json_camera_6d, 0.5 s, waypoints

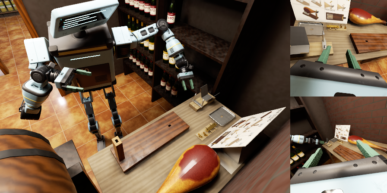R -296 -75 787, 98 16 7, -7 72 -69, 110. L 328 -63 1193, 22 96 -20, -96 17 -22, 50. Base. Camera 942, 1 -71 -70
{"right": {"position": [-0.296, -0.075, 0.787], "rotation": [0.161, -0.675, -0.720, -0.069, 0.720, -0.690], "gripper": 0.110}, "left": {"position": [0.328, -0.063, 1.193], "rotation": [0.175, -0.237, -0.956, -0.961, 0.171, -0.218], "gripper": 0.050}, "base": [0.000, 0.000, 0.000]}

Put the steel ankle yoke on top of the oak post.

{"right": {"position": [-0.296, -0.075, 0.787], "rotation": [0.161, -0.675, -0.720, -0.069, 0.720, -0.690], "gripper": 0.110}, "left": {"position": [0.373, -0.069, 1.238], "rotation": [0.174, -0.237, -0.956, -0.961, 0.171, -0.218], "gripper": 0.050}, "base": [0.000, 0.000, 0.000]}
